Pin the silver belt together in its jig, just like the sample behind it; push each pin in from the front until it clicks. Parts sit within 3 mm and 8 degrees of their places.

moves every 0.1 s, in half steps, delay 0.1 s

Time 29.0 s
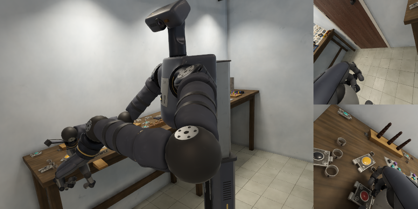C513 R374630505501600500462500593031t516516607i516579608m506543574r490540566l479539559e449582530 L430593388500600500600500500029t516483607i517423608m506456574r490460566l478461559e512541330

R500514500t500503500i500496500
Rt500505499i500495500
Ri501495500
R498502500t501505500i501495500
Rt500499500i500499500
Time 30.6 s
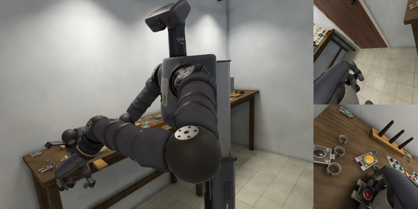C513 R374632505500600500462500593023t517520607i517572607m506544565r490541558l479540553e452585525 L430593388500600500600500500029t516483607i517423608m506456574r490460566l478461559e512541330

Re522520461
R500502500e518516466
Rm500501499r499501499l500501499e510508481
hold
hold
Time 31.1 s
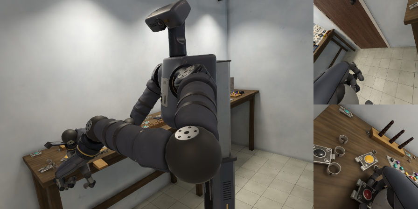C513 R374632505500600500462500593024t517520607i517572607m506545563r490542556l478542551e455589519 L430593388500600500600500500029t516483607i517423608m506456574r490460566l478461559e512541330

R500472500
R502442502
R507416511
R521410526500498500500
R542426545500494500500
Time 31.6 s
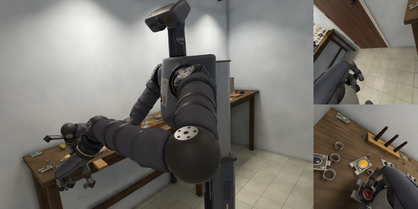C513 R376616508500600500462500592024t517520607i517572608m506545562r490542556l478542551e454588522 L430593388500600500600500500029t516483607i517423608m506456574r490460566l478461559e512541330

R560454565500494500500
R570478576500494500500e559532557
R572492580500492498500e572534550
R574500580502492498500e575528557
R572500580502492500500
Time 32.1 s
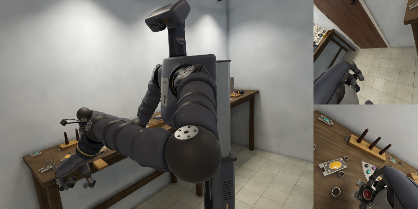C513 R394610527500600500455500590024t517520607i517572608m506545562r490542556l478542551e470595538 L430593388500600500600500500029t516483607i517423608m506456574r490460566l478461559e512541330

R572500580500494500500
R572500580500494500500
R574500580500492498500
R574500580500492498500
R574500578502492500500
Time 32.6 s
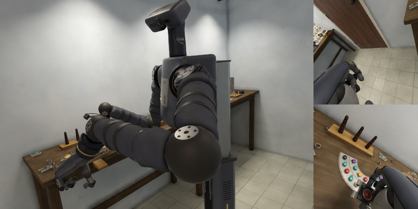C513 R412610547500600500450500586024t517520607i517572608m506545562r490542556l478542551e494596556 L430593388500600500600500500029t516483607i517423608m506456574r490460566l478461559e512541330

R572498578502494500500e599478555
R572498580500494500500e601472548
R572500580500492498500e603470536
R574500580500492500500e608466523
R574500580502494500500e608462511
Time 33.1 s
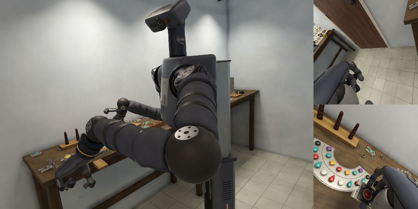C513 R431610568500600500444500583024t517520607i517572608m506545562r490542556l478542551e522589567 L430593388500600500600500500029t516483607i517423608m506456574r490460566l478461559e512541330

R574500580502494500500e603462502
R572500580500494500500e598460494 L500500500
R574500580500492500500e591458489
R574498580502492500500e585456486
R574498580502494500500e572460481
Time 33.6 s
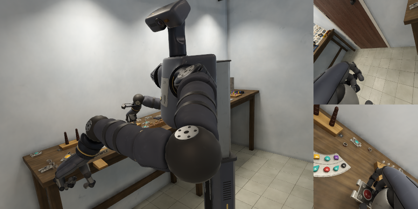C513 R453609592500600500437500578024t517520607i517572608m506545562r490542556l478542551e548578565 L430593388500600500600500500029t516483607i517423608m506456574r490460566l478461559e512541330

R572500580500494500500e556480467
R572500580500494500500e539498457
R572502578500492500500e527504460
R567514572500492500500e514514464
R560528563500494500500e509510475
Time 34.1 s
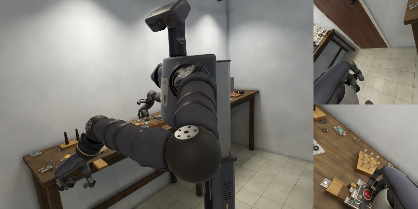C513 R471610611500600500433500574024t517520607i517572608m506545562r490542556l478542551e557576556 L430593388500600500600500500029t516483607i517423608m506456574r490460566l478461559e512541330

R539542542
R519548520
R504534503
hold
hold
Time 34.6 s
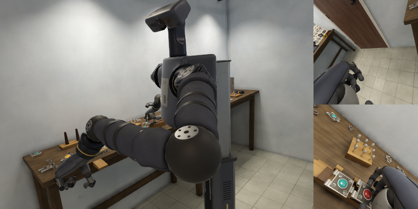C513 R478619619500600500431500573024t517520607i517572608m506545562r490542556l478542551e558578553 L430593388500600500600500500029t516483607i517423608m506456574r490460566l478461559e512541330

hold
R500506500502498500500
R500512500502498502500
R500514500
R500512500
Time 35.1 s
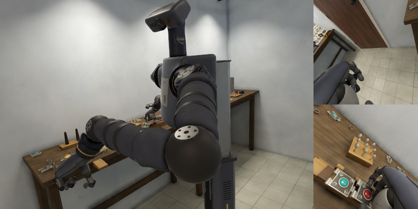C513 R478621619499600501431499572024t517520607i517572608m506545562r490542556l478542551e558578552 L430593388500600500600500500029t516483607i517423608m506456574r490460566l478461559e512541330

R500510500
R500510500
R500510500
R500508500
hold
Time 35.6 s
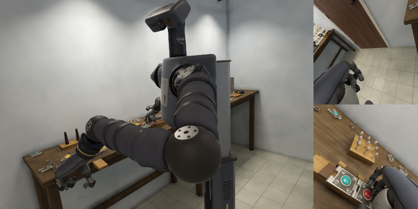C513 R478624619499600501431499572024t517520607i517572608m506545562r490542556l478542551e557579551 L430593388500600500600500500029t516483607i517423608m506456574r490460566l478461559e512541330

hold
hold
Rt500503499i500497499
Rt500501500i500499500
Rt500498500i500501500
Rt499497500i500502500
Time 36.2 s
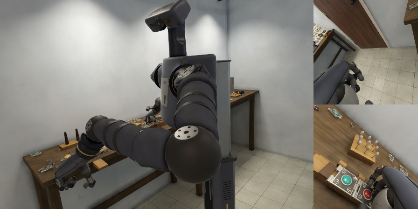C513 R478624619499600501431499572026t517519607i517574608m506545562r490542556l478542551e557579551 L430593388500600500600500500029t516483607i517423608m506456574r490460566l478461559e512541330

R500500500t498497500i500503499
Rt500498500i500502500
Ri500502500m500499504r500499502l500499501
Rm500499506r500498506l501498505
R500484500t500499500i499502500m500500506r500499506l500499504
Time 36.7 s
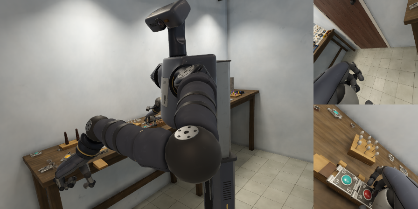C513 R478624619499600501431499572030t516516607i517577608m506544566r490541559l478541553e557579551 L430593388500600500600500500029t516483607i517423608m506456574r490460566l478461559e512541330

R498456498m500500506l501498504
R484436486m500499505r500500502l501498503
R464434466500498500500m500499504r500500502l501499503
R443450448r500500502
R426476434500496500500r500500502
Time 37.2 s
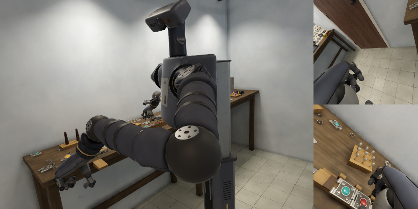C513 R469610611499600501430498571031t516516607i516578608m506543574r490540564l479539558e556578555 L430593388500600500600500500029t516483607i517423608m506456574r490460566l478461559e512541330

R419496427r500500502l500500501
R417500427498496500500l500500501
R419500427
R418500425500496500500
R418500425
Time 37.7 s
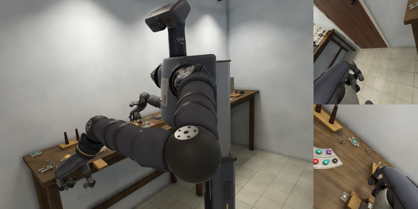C513 R446610590499600501428499569031t516516607i516578608m506543574r490540566l479539559e542587558 L430593388500600500600500500029t516483607i517423608m506456574r490460566l478461559e512541330

R418500425500496500500
R418500425
R419500427498496500500e415522512
R419500427e410518509
R419500427500496498500
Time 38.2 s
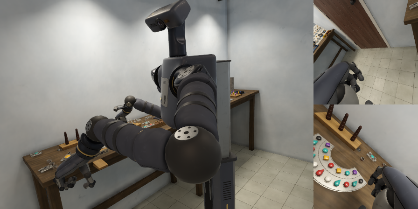C513 R427610572499600501426499567031t516516607i516578608m506543574r490540566l479539559e519593561 L430593388500600500600500500029t516483607i517423608m506456574r490460566l478461559e512541330

R418500425500496500500
R418500425500496500500
R420500425498496500500
R421500427498496500500
R419500427
